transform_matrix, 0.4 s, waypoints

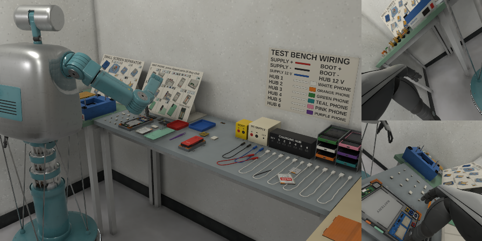R 487 -275 848, -5 -1 -100, 30 95 -2, 89, tips 15 -4 124, 21 99 125, 4 101 125. L 80 306 720, 0 0 -100, -100 -1 0, 96, tips 15 12 123, 21 -106 124, 4 -106 125. Base. Camera -1157 -1361 1543, 83 42 -36, 45 -89 -1
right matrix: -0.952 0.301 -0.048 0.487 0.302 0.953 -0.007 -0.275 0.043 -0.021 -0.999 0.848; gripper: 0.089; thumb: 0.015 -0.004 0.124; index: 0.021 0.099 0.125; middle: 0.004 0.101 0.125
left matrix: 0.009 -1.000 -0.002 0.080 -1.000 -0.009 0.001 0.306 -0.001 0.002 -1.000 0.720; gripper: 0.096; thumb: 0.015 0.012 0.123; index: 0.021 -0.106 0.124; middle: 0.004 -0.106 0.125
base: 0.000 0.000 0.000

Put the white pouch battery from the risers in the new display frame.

right matrix: -0.957 0.289 -0.026 0.433 0.289 0.957 0.001 -0.316 0.025 -0.006 -1.000 0.853; gripper: 0.051; thumb: 0.015 0.016 0.124; index: 0.021 0.078 0.125; middle: 0.004 0.081 0.125
left matrix: 0.008 -1.000 -0.002 0.080 -1.000 -0.008 0.001 0.305 -0.001 0.002 -1.000 0.720
